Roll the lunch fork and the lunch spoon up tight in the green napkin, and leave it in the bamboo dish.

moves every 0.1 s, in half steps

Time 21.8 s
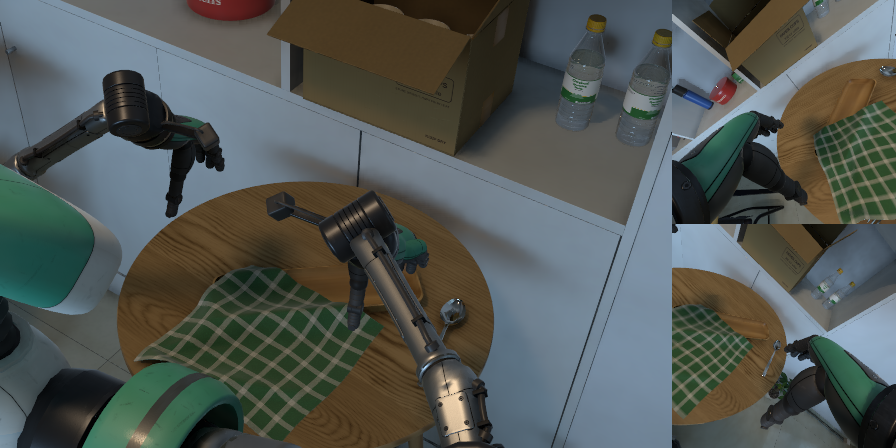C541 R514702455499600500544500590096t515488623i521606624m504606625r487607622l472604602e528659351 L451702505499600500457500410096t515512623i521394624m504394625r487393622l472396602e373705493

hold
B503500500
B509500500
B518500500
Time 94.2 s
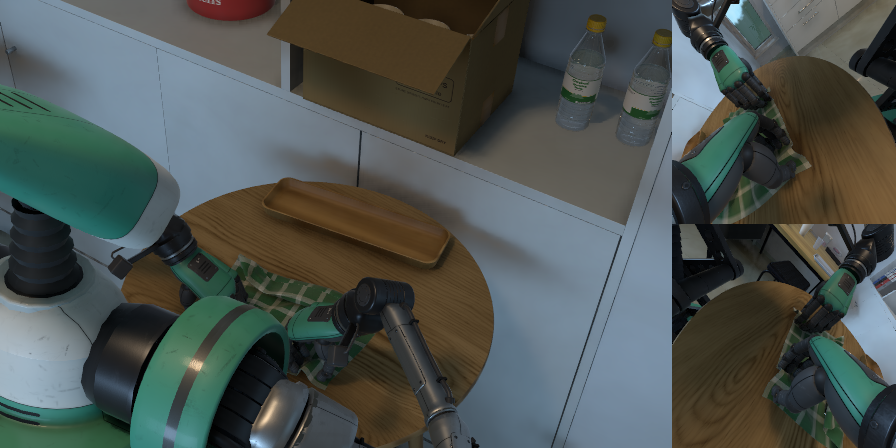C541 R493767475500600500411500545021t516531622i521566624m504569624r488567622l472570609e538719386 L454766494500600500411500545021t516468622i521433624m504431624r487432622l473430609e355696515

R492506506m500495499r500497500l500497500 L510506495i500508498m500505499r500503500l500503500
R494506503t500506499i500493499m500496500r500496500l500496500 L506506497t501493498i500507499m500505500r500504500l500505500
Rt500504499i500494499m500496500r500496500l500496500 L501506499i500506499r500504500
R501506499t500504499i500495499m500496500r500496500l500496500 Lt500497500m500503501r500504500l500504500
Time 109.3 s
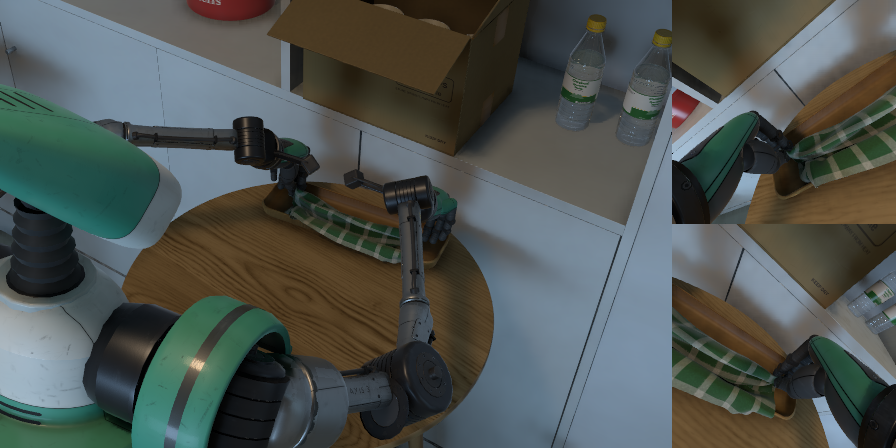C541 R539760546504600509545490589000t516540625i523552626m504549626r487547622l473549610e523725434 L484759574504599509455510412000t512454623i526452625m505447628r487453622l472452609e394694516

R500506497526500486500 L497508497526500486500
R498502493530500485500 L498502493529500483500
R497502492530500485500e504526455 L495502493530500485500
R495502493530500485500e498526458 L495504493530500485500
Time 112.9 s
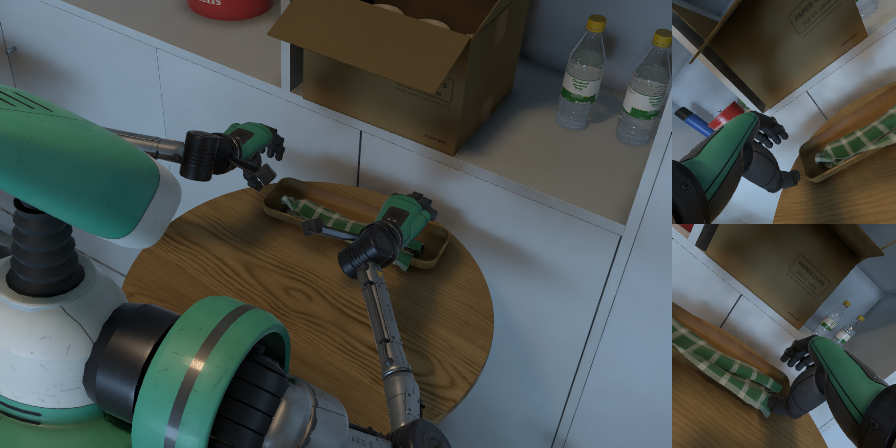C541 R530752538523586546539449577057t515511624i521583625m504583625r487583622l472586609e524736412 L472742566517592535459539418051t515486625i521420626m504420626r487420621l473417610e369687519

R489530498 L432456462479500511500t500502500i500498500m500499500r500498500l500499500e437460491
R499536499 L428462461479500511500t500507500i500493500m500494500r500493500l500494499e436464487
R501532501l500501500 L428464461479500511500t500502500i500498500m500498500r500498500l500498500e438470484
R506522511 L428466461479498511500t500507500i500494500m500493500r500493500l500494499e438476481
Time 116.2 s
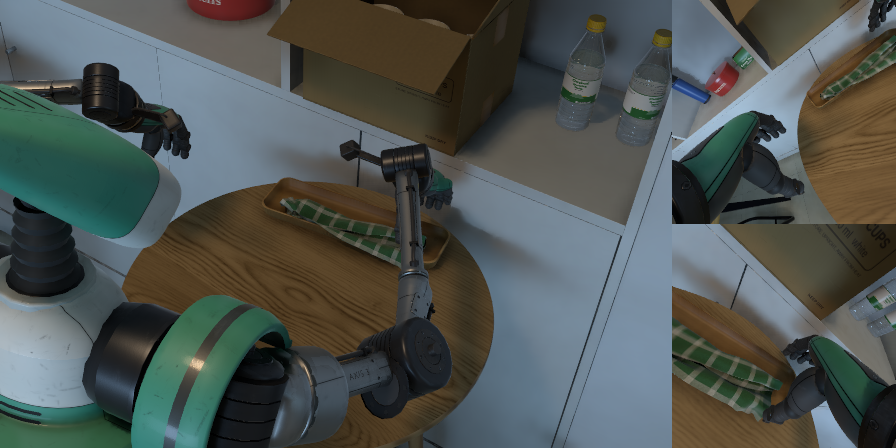C541 R535752545500600500545500589090t515494624i521599625m504600625r487599622l472600605e523719440 L433724543499600500456499410080t515501625i521406626m504406626r487405622l472404607e338676509

R453512454500498500500
R443514447
R441520446499498501500
R444524449497498500500
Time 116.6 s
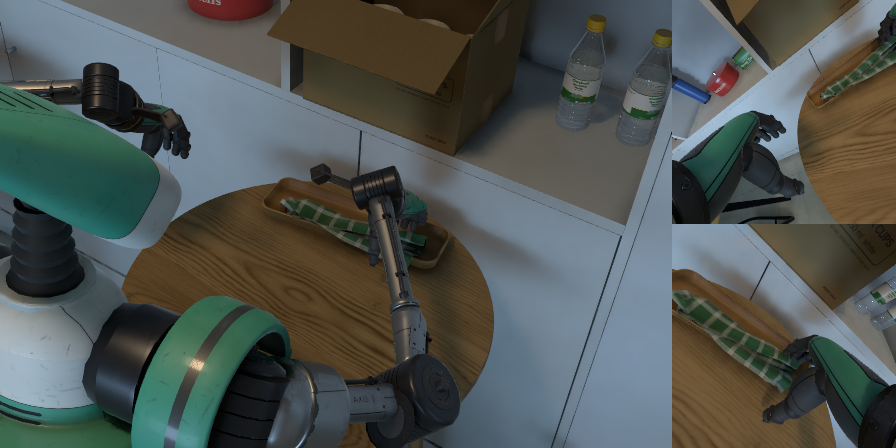C541 R523755534500600500544500590090t515494624i521599625m504600625r487599622l472600605e526726430 L433723542499600500456499410080t515501625i521406626m504406626r487405622l472404607e338676509

R456528459497498500500
R471528473499498501500
R485518486
hold
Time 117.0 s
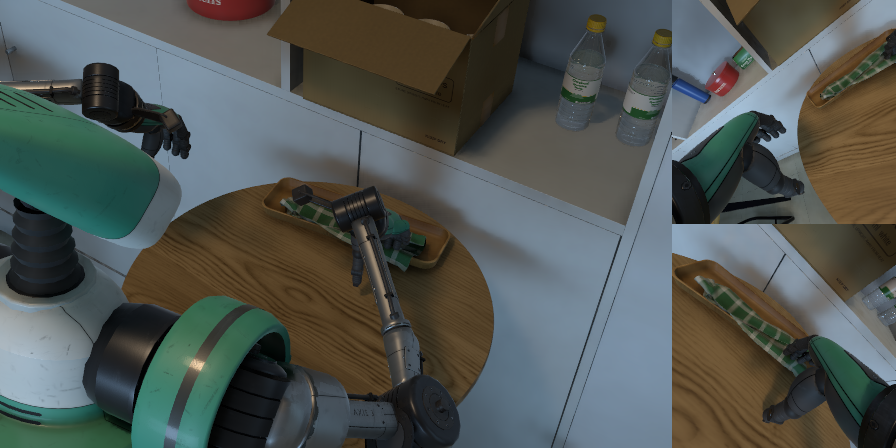C541 R517760529500600500543500590090t515494624i521599625m504600625r487599622l472600605e526729425 L433723542499600500456499410080t515501625i521406626m504406626r487405622l472404607e338676509

R500500500
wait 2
R500502500
R500506500
R500506500
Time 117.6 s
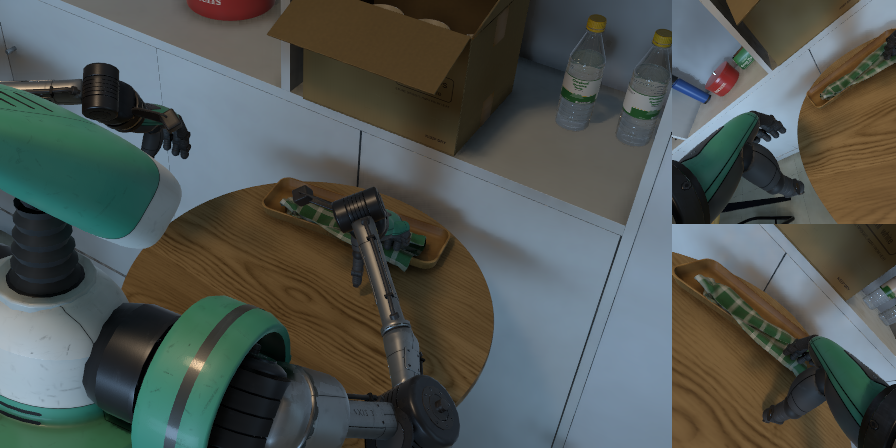C541 R518761529500600499543501590090t515494624i521599625m504599625r487599622l472600605e525730425 L433723542499600500456499410080t515501625i521406626m504406626r487405622l472404607e338676509

R500506500
R502506504
R503504506
R503506508
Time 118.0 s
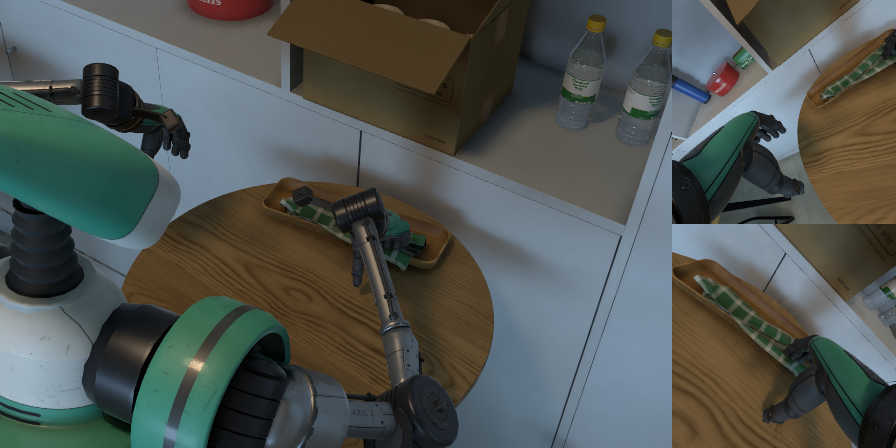C541 R518761529500600500543500590090t515494624i521599625m504599625r487599622l472600605e525730425 L433723542499600500456500410080t515501625i521406626m504406626r487405622l472404607e338676509

R505508510
R505508507m500499501
R503508503
R502508504
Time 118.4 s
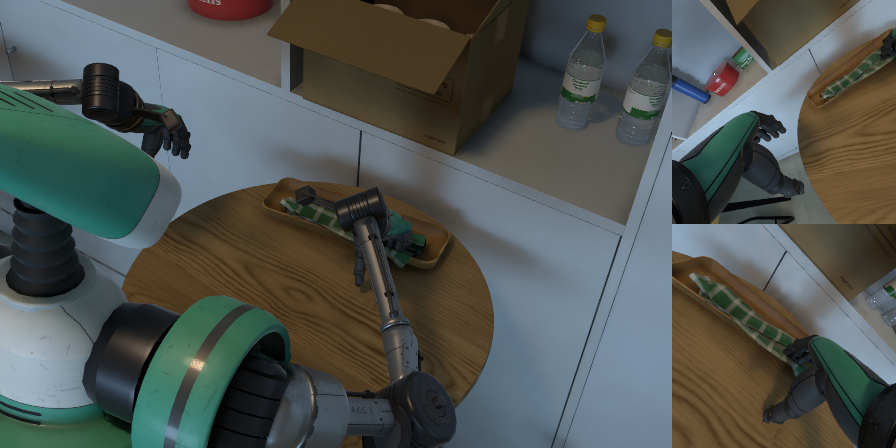C541 R519762531500600499543501590091t515494624i521600625m504600626r487599622l472600605e525730426 L433724542499600500456499410080t515501625i521406626m504406626r487405622l472404607e338676509

R502506504
hold
hold
hold
R500504500m500500499
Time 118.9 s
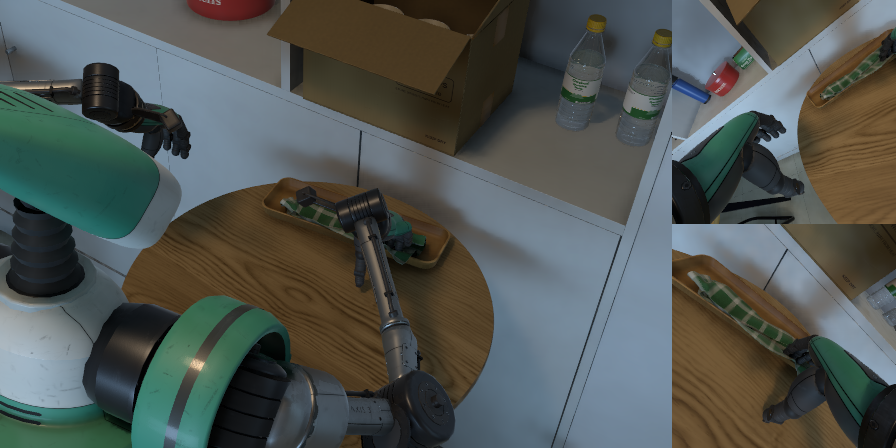C541 R519763532500600499543501590090t515494624i521599625m504599626r487599622l472600605e524730427 L433723542499600500456499410080t515501625i521406626m504406626r487405622l472404607e338676509

R500508503501500499500
R500508503
R501502501
R501494501
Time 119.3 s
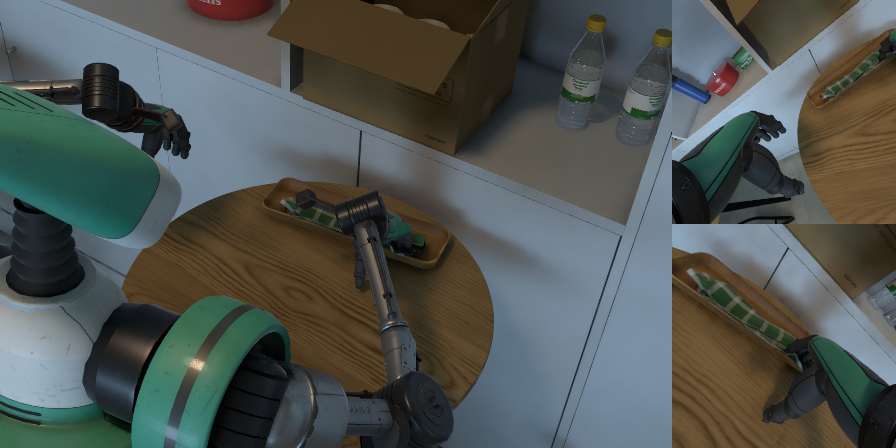C541 R519765532500600500543500590090t515494624i521599625m504599625r487599622l472600605e524730427 L433723542499600500456499410080t515501625i521406626m504406626r487405622l472404607e338676509

R503484503
R504476501
R507470495
R508466494
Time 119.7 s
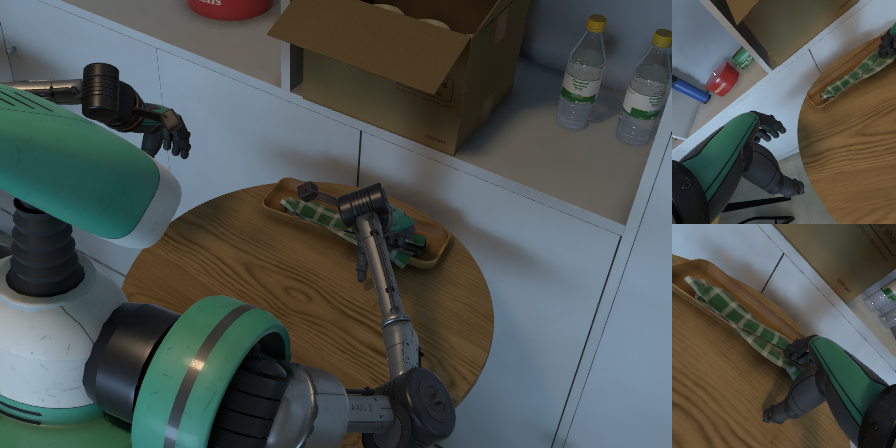C541 R520761532500600500543500590090t515494624i521599625m504599625r487599622l472600605e525729427 L433723542499600500456499410080t515501625i521406626m504406626r487405622l472404607e338676509

R507468493
R509480487
R516494480
R524502474
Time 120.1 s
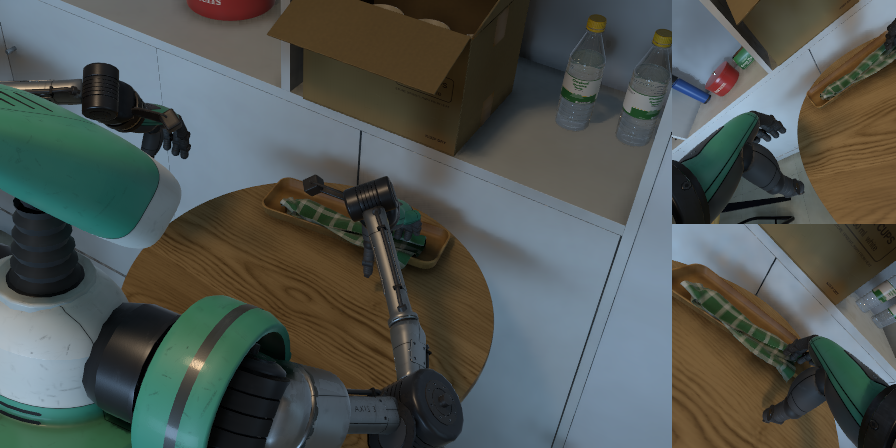C541 R522756529500600500543500590090t515494624i521599625m504599625r487599622l472600605e527728425 L433724543499600500456499410080t515501625i521406626m504406626r487405622l472404607e338676509

R527506471
R520512475
R511514485
R504510493
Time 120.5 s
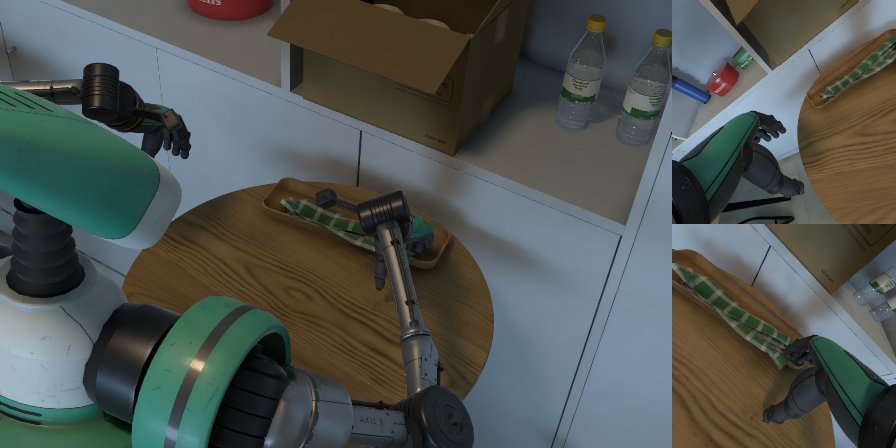C541 R527758525500600500543500590090t515494624i521599625m504599625r487599622l472600605e529728420 L433723542499600500456499410080t515501625i521406626m504406626r487405622l472404607e338676509

R501504499
hold
hold
hold
R497506500
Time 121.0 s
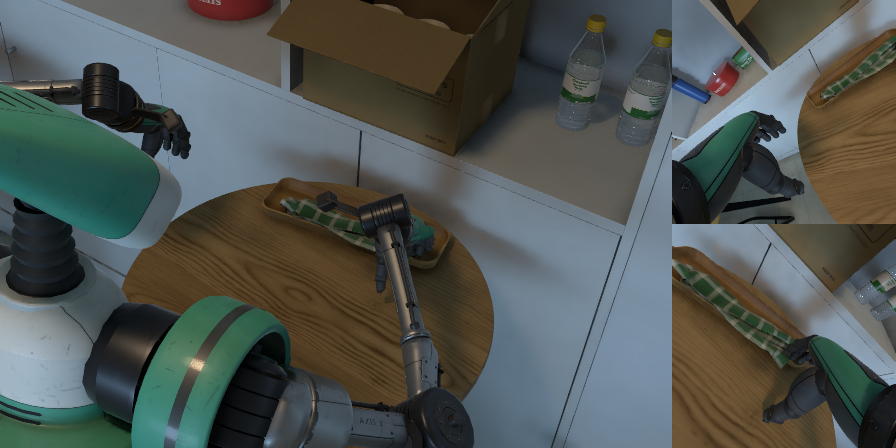C541 R527759524500600500543500590090t515494624i521599625m504599625r487599622l472600605e529728419 L433723542499600500456499410080t515501625i521406626m504406626r487405622l472404607e338676509

R494512500
R494510500
R499506501
R502504504
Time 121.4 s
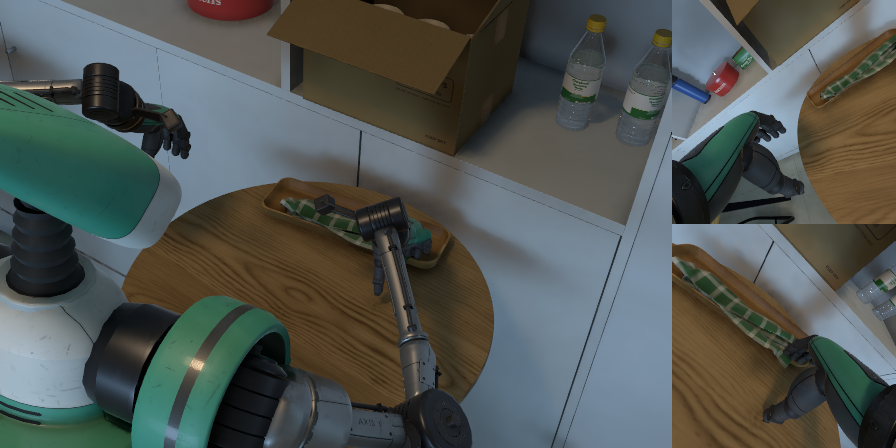C541 R526761525500600500543500590090t515494624i521599625m504599625r487599622l472600605e528729419 L433723542499600500456499410080t515501625i521406626m504406626r487405622l472404607e338676509

R503504506
R505508507
R505510507m500501501
R503510506
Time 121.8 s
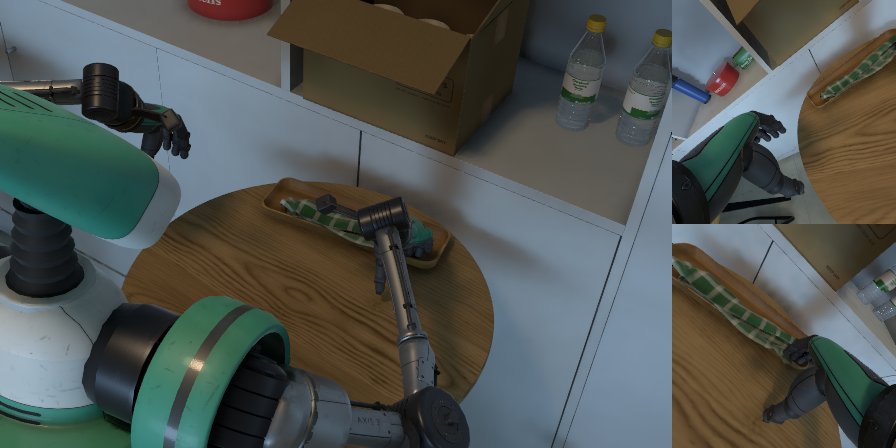C541 R527761526501600500543499590091t515494624i521600625m504600625r487599622l472600605e528729420 L433723542499600500456499410080t515501625i521406626m504406626r487405622l472404607e338676509

R502512504m500500501 L500500500
R502510504
R502506504m500499500
R502504504
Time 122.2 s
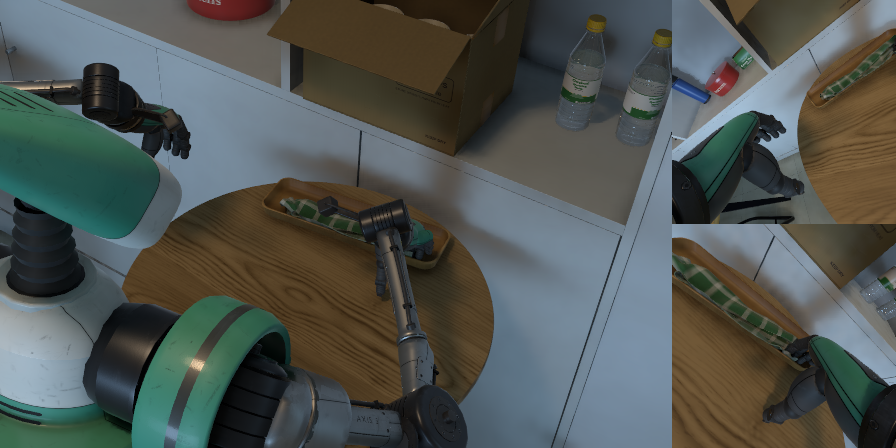C541 R527764527500600500543500590090t515494624i521599625m504600626r487599622l472600605e527730421 L433724542499600500456499410080t515501625i521406626m504406626r487405622l472404607e338676509

R503506506
R506504508
R505502510
R505502513
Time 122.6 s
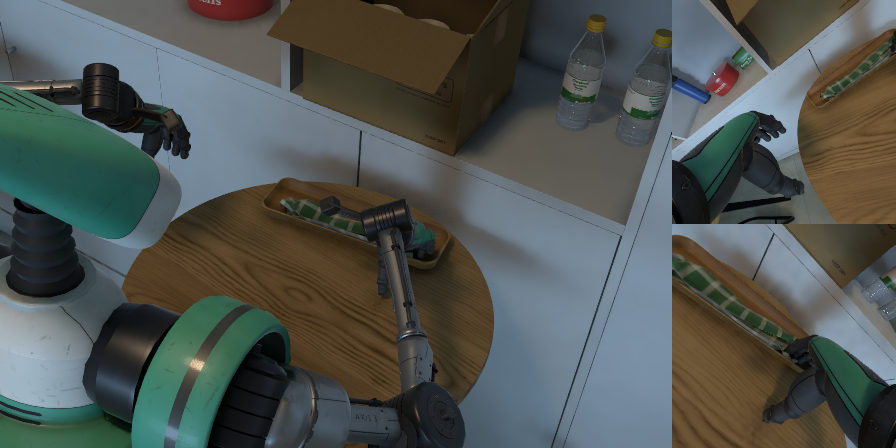C541 R528765528500600500543500590090t515494624i521599625m504599626r487599622l472600605e527729422 L433724542499600500456499410080t515501625i521406626m504406626r487405622l472404607e338676509

R505502510
R503502506
hold
hold
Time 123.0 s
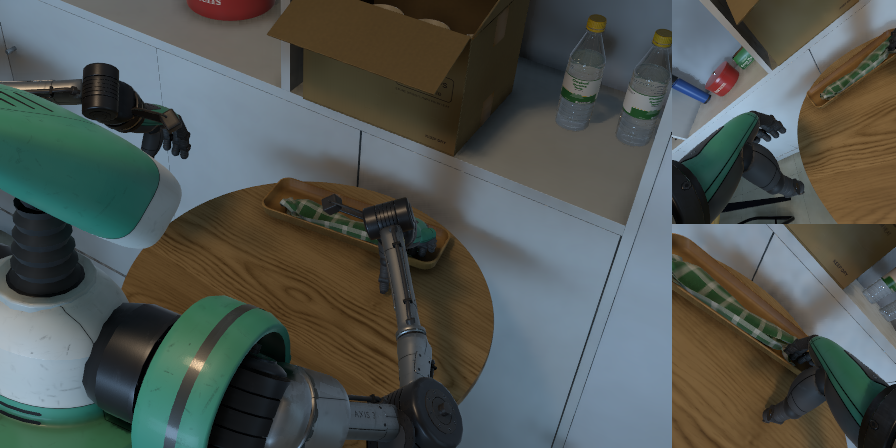C541 R529765530500600500543500590090t515494624i521599625m504599626r487599622l472600605e526729424 L433724542499600500456499410080t515501625i521406626m504406626r487405622l472404607e338676509

hold
R506494500
R511486500501502501500
R513478498
R511472497
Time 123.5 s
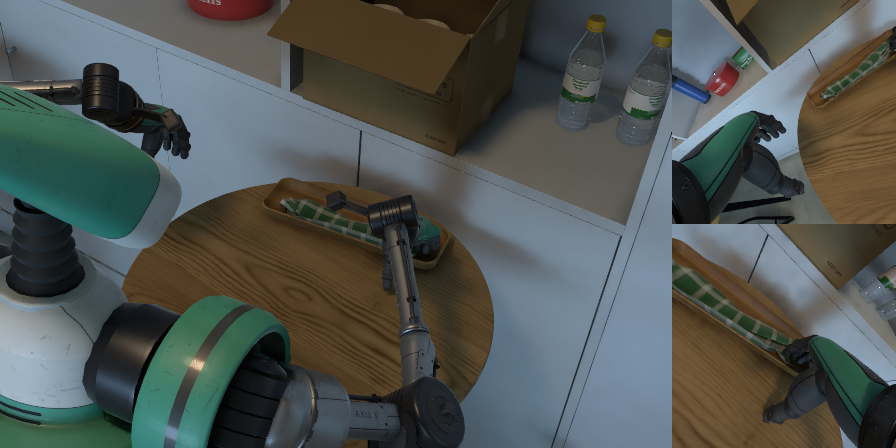C541 R531763530500600500544500590090t515494624i521599625m504599626r487599622l472600605e527729424 L433724542499600500456499410080t515501625i521406626m504406626r487405622l472404607e338676509

R508462500
R507456504
R508462518
R511470535
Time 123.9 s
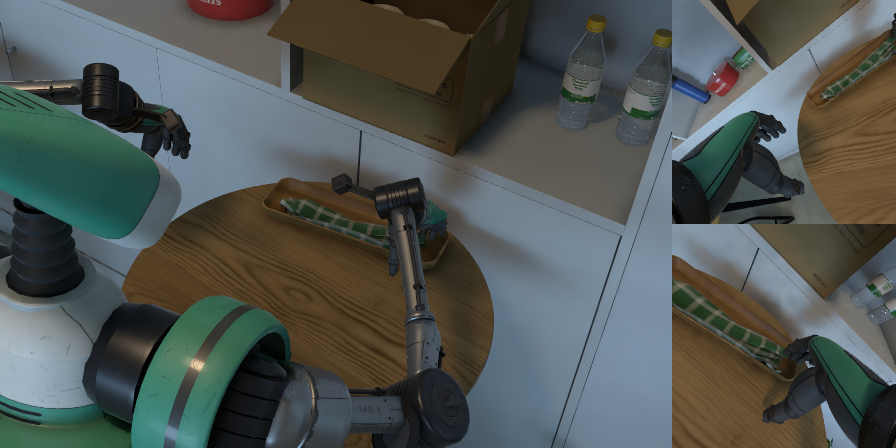C541 R532756531500600501544500590090t515494624i521599625m504599626r487599622l472600605e528726426 L433724542499600500456499410080t515501625i521406626m504406626r487405622l472404607e338676509

R516478553
R520484564
R518490557501500499500
R513492545
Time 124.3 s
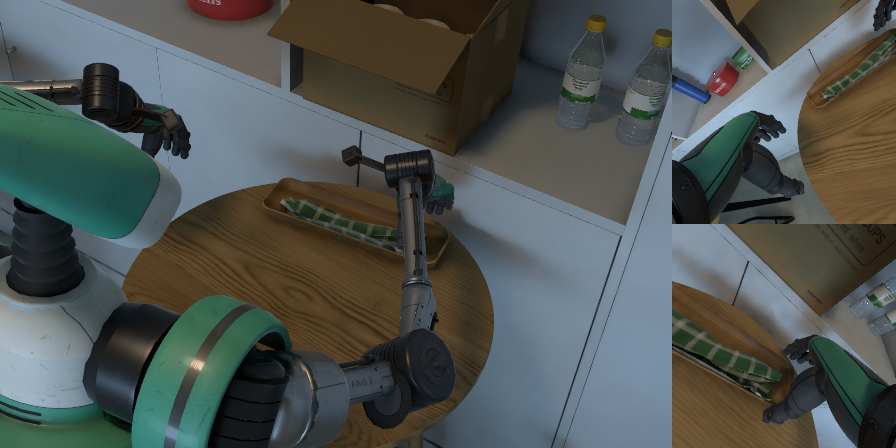C541 R536751544500600500543500590090t515494624i521599625m504599626r487599622l472600605e524720438 L433724543499600500456499410080t515501625i521406626m504406626r487405622l472404607e338676509

R508496524
hold
hold
hold
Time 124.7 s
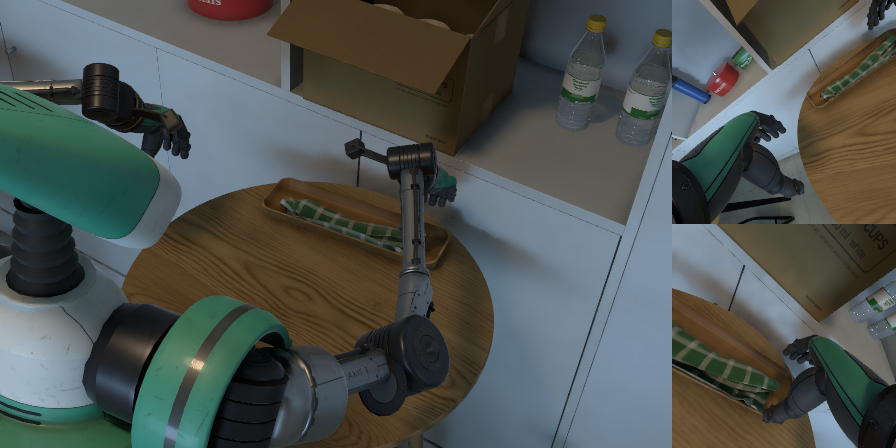C541 R537751547500600500544500590090t515494624i521599625m504599626r487599622l472600605e523719441 L433724542499600500456499410080t515501625i521406626m504406626r487405622l472404607e338676509

hold
Rt501496499i500505498m500502499r500501500
Rt499486496i500516493m500511496r500506498l500502499
Rt499478490i500522488m500519491r500515494l499510494
Rt502475485i500520488m500521489r500525487l498518487
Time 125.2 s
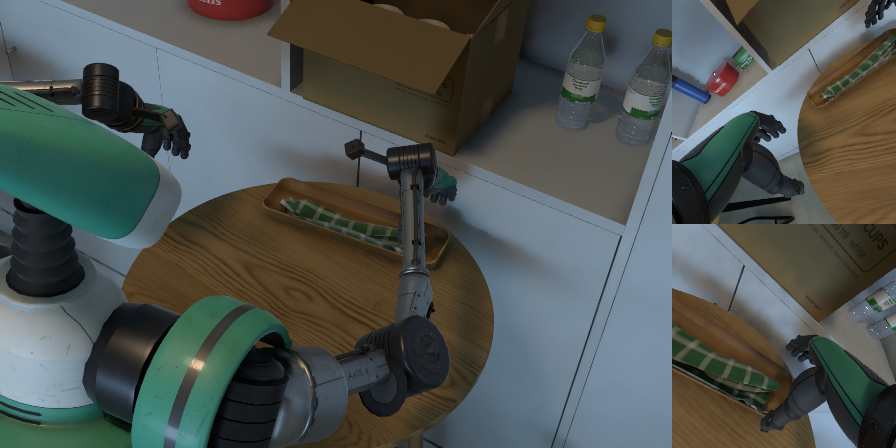C541 R537751547500600501544499590096t514481620i521614618m504610621r487607619l471603603e523719441 L433724542499600500456499410080t515501625i521406626m504406626r487405622l472404607e338676509

Rt500483487i500515489m500519488r501520489l499518485
Rt500493493i500509493l499515485
Rt500498496m500507495r500508494
Rl499504495
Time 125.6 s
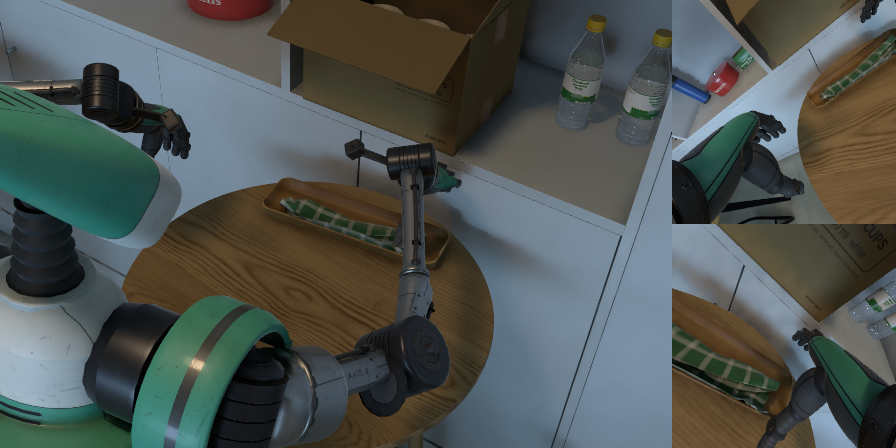C541 R537751547500600501544499590096t515464607i521630607m504629609r488628607l470624585e523719441 L433724542499600500456499410080t515501625i521406626m504406626r487405622l472404607e338676509

R500502500t500503503i500496503m500497503r500498502l501497503
R500520500t500504505i500495505m500495505
R500538500t500507506i500495504m500494504r500494505l502495506
R500548500t500503503i500494504m500494504r500494504l501499502
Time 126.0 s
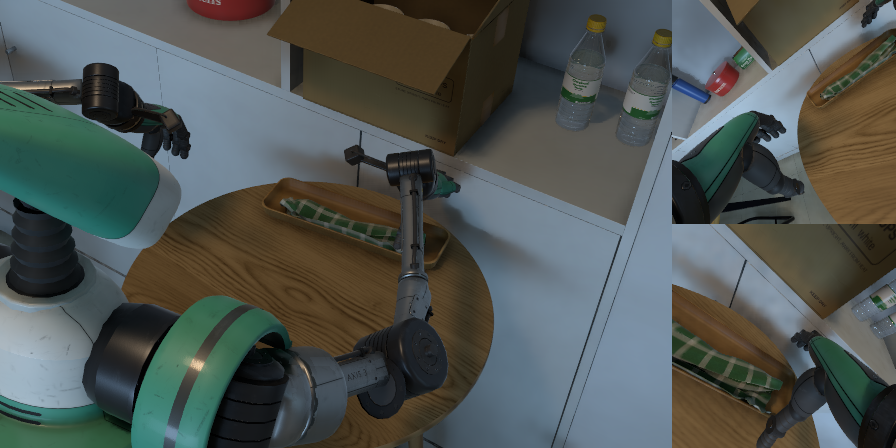C541 R537755547500600501544499590096t515468611i521625611m504625613r488625610l471621588e522720440 L433724542499600500456499410080t515501625i521406626m504406626r487405622l472404607e338676509

R500546500t500505504i500491506m500492506r500492506l501497504
R500540500t500508505i500489508m500490507r500495504l501495505
R500534500t500509505i500496503m500495504r500495504l501495505
R500518500t500507504i500496503m500496503r500495503l500495504
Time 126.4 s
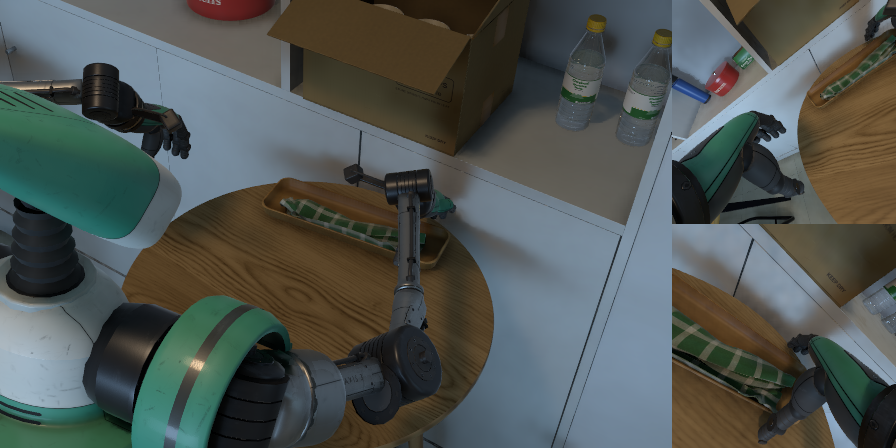C541 R537763547500600500544500590096t515476616i521615618m504616620r488619615l472616593e520723440 L433724542499600500456499410080t515501625i521406626m504406626r487405622l472404607e338676509

Rt499500500i500498500m500499500l500495504
Rt500495497i500498501m500498501l500498501
Rt500498499i500496502m500496502r500496502l500496503
Rt500508504i500492505m500496503r500495503l500495504
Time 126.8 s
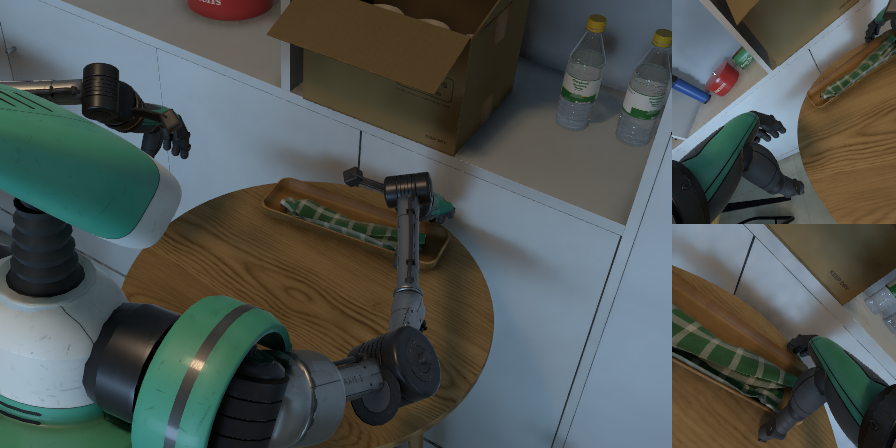C541 R537765547500600501544499590096t515477617i521613619m504614621r488614618l472611597e520723440 L433724542499600500456499410080t515501625i521406626m504406626r487405622l472404607e338676509

R500500500t500512507m500495503l500495504
Rt500510505i500496502m500495502r500496502l500496503
Rt500505502i500498501m500495501r500496502l500496502
Rt500504501m500499500r500493501l500496503
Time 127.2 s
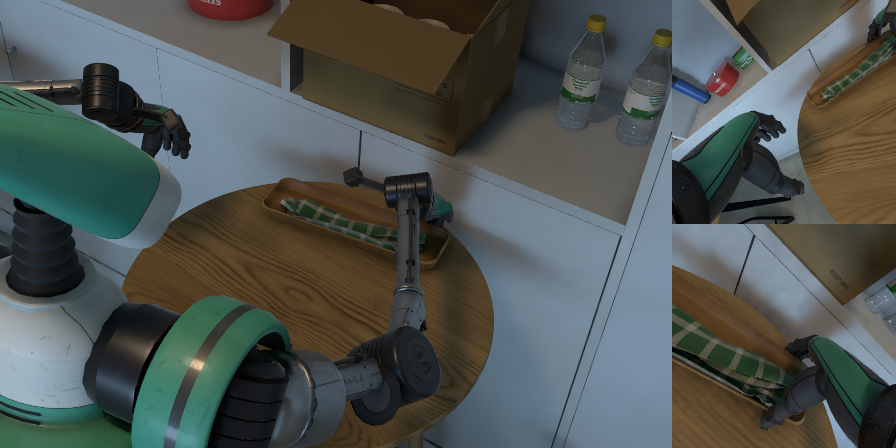C541 R537765547500600501544499590096t515488623i521606624m504606625r488607621l472604602e520723440 L433724542499600500456499410080t515501625i521406626m504406626r487405622l472404607e338676509

Rt500511503i500495502m500498501
Rt500519504i500490503m500496501l500498501
Rt501521504i500489503m500495501r500497501
Rt501523504i500486504m500493501l500497502
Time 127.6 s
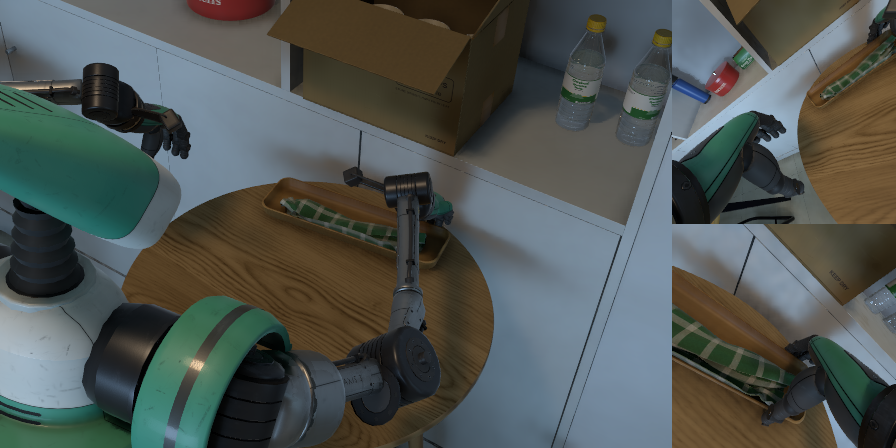C541 R537765547500600501544499590096t515491624i521605624m504603625r488603621l472601604e520723440 L433723542499600500456499410080t515501625i521406626m504406626r487405622l472404607e338676509

hold
Rr500497501
hold
R501502501500496500500r500498500
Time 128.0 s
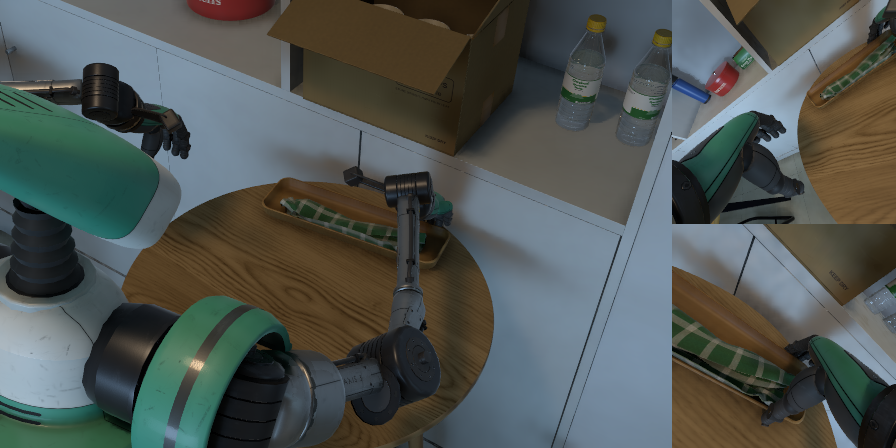C541 R537765547500600501543499590096t515491624i521605625m504602626r488603622l472599605e520723440 L433724542499600500456499410080t515501625i521406626m504406626r487405622l472404607e338676509

R503502503500490500500
R501502501500484500500
R500502500501480499500
R497502494501478499500r500498500
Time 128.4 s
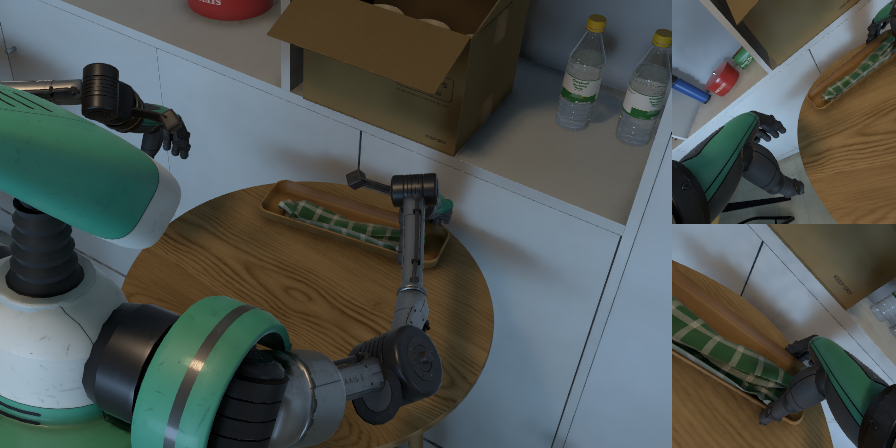C541 R537765547500600501534499594096t518491624i520605624m504602626r488602622l472598606e521722440 L433724542499600500456499410080t515501625i521406626m504406626r487405622l472404607e338676509

R495502487500478500500
R494502483500478500500
R492502479500478500500
R489502476501480499500r500497501
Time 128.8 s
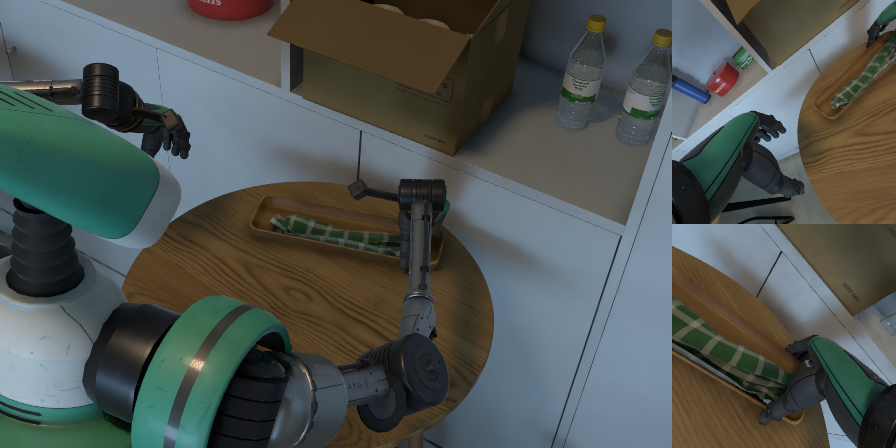C541 R536765544500600501520500598096t518491624i520605624m504602626r488602621l472598606e523723436 L433724542499600500456499410080t515501625i521406626m504406626r487405622l472404607e338676509

R488502472501480499500e519504471
R485502470500480500500
R483502465500482500500
R480502463500482500500
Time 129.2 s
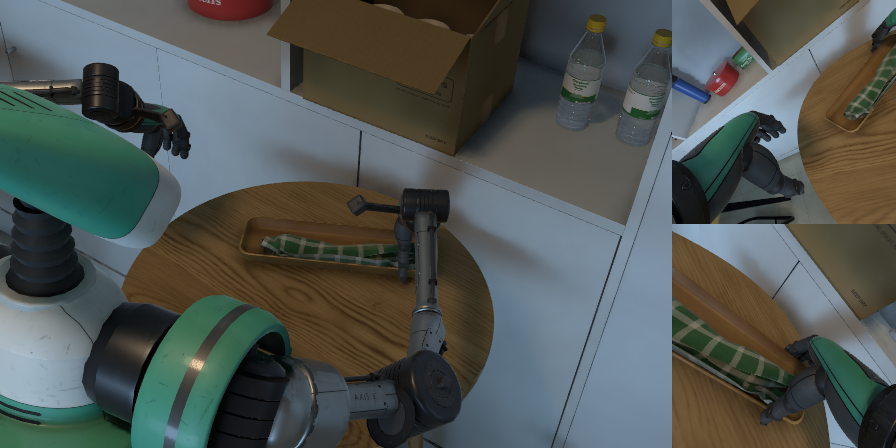C541 R533765538500600501507499600096t517491624i520605624m504602626r488602622l472598606e526725430 L433724542499600500456499410080t515501625i521406626m504406626r487405622l472404607e338676509

R480502460500482500500
R480502457500484500500
R478502453500486500500
R475502450500486500500
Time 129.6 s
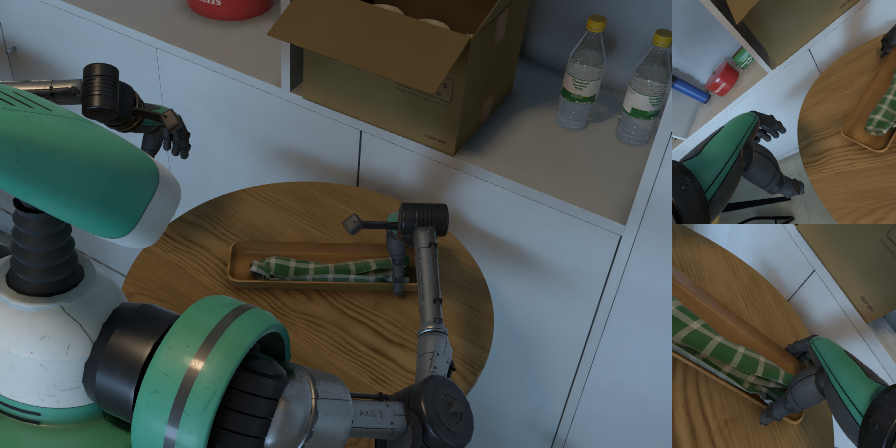C541 R528765529500600501495499600096t517491624i520605624m504602626r488602622l472598606e529727421 L433724542499600500456499410080t515501625i521406626m504406626r487405622l472404607e338676508

R477502449500488500500
R481502455500490500500
R486502465
R491502481
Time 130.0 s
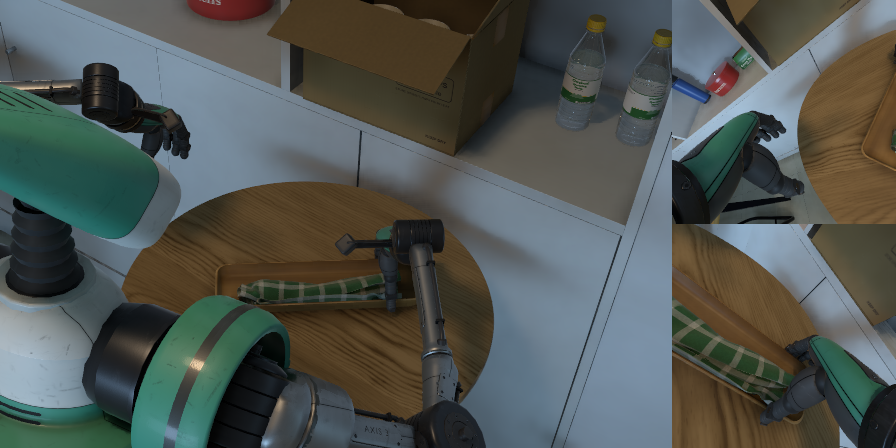C541 R524765520501600501489499599096t517491624i520605624m504602626r488602622l472598606e532727413 L433724542499600500456499410080t515501625i521406626m504406626r487405622l472404607e338676508

hold
hold
R499502499500498500500
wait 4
Rr500498500
Rt499513503i500494502m500501499r500503499l500504498
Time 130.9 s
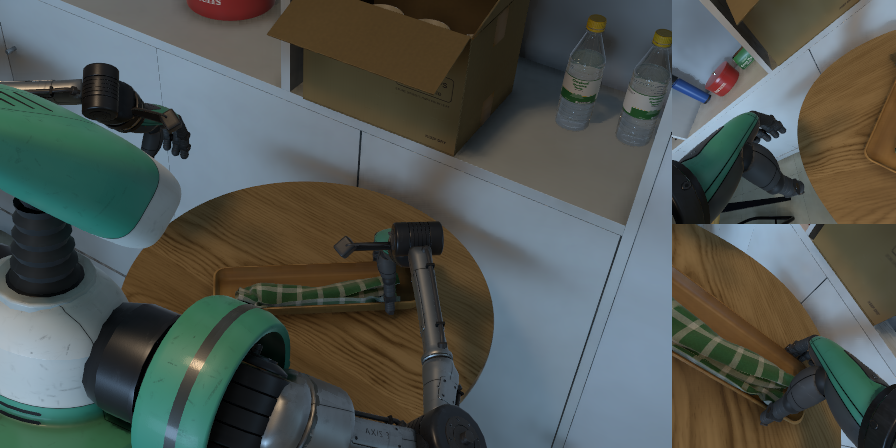C541 R524765520500600501489499599096t516491624i520605624m504602626r488602622l472599605e532727412 L433724542499600500456499410080t515501625i521406626m504406626r487405622l472404607e338676509

Rt500498499i501505497m500508496r500510496l501509495
Rt500487493i501511493m500514493r500515494l500516489
Rt498483491i501512493m500514493
Rt498487492i501512492r500507496
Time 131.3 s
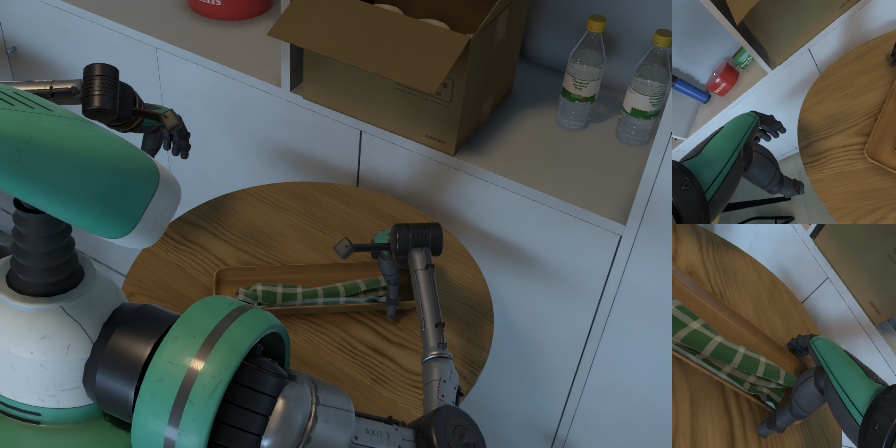C541 R524765520500600501488499599096t516480619i521614619m504615619r488616616l472613596e532727412 L433724542499600500456499410080t515501625i521406626m504406626r487405622l472404607e338676508

R500494500t499495497i500504497
R500472500
R501448499t500501500
R501436499t500501500
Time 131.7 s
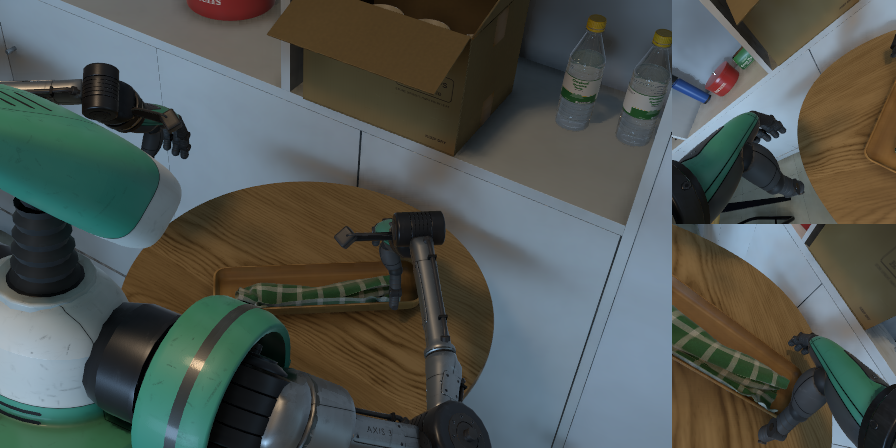C541 R524758519500600501488499599096t515476616i521618616m504619618r488619614l472615594e533726412 L433724542499600500456499410080t515501625i521406626m504406626r487405622l472404607e338676508

R500436497500502500500t500501501i500498502m500498502r500498502l500499501
R505434488499510501500t500502501i500499500m501500500
R515436475499518501500t500507503i500496501m500498500r500495503l500496503
R526434454500528500500t500503502i500496503m500496503
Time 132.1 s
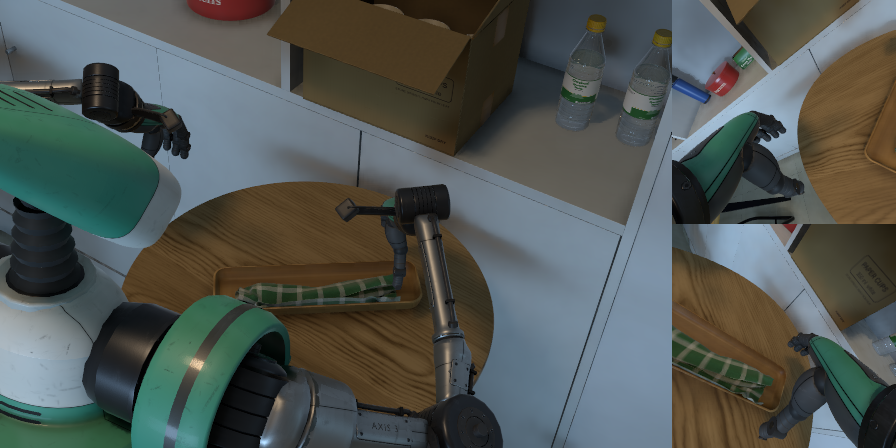C541 R526746517500600501495499600096t515479617i521616617m504617618r488616616l472613596e536722412 L433724543499600500456499410080t515501625i521406626m504406626r487405622l472404607e338676508

R537434433500534500500t500502502i500500501m500499501r500496502l500497503
R544438423499536501500t500505502i500497501m500498500l500498502
R548446419499536501500t500501501i500496502m500496502r500496502l500496503
R549452417499536501500t500501501e524452424
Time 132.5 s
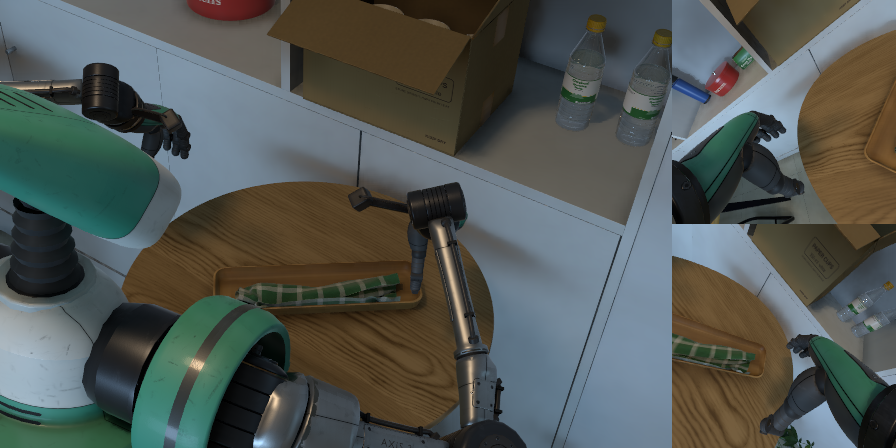C541 R536731499500600501525499597096t515483620i521612620m504613621r488611619l472608600e541715399 L433724542499600500456499410080t515501625i521406626m504406626r487405622l472404607e338676508

R549456417497534500500t500500501i500498502
R542464430497530500500i500501500m500501500
R532472448497522500500t500507502i500497501m500499500
R516486471497512500500t500502500i500498501m500499501
